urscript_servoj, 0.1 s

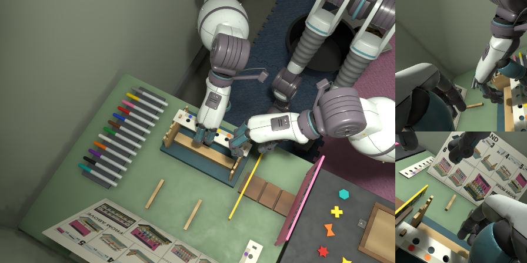R joints 23 28 -21 128 15 -87 27, 563 -160 125, 0 0 -100, 99 11 0, 56, tips 21 19 153, 30 96 155, 5 96 154. L joints 43 25 -35 125 38 -75 -3, 593 -28 241, 23 -11 -97, -55 80 -23, 40, tips 21 -28 153, 30 -88 155, 6 -88 154. Torso joints 525. Camera 927 47 1147, -30 -22 -93, -57 82 -1
servoj([0.4031, 0.4890, -0.3647, 2.2264, 0.2623, -1.5140, 0.4745]) # right
rq_move(134) # right
set_thumb([0.021, 0.019, 0.153]) # right
set_index([0.030, 0.096, 0.155]) # right
set_middle([0.005, 0.096, 0.154]) # right
servoj([0.7453, 0.4371, -0.6111, 2.1781, 0.6667, -1.3164, -0.0513]) # left
rq_move(169) # left
set_thumb([0.021, -0.028, 0.153]) # left
set_index([0.030, -0.088, 0.155]) # left
set_middle([0.006, -0.088, 0.154]) # left
set_torso([0.525])

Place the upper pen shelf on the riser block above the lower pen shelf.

servoj([0.4097, 0.4881, -0.3643, 2.2292, 0.2657, -1.5240, 0.4746]) # right
set_thumb([0.021, -0.027, 0.153]) # left
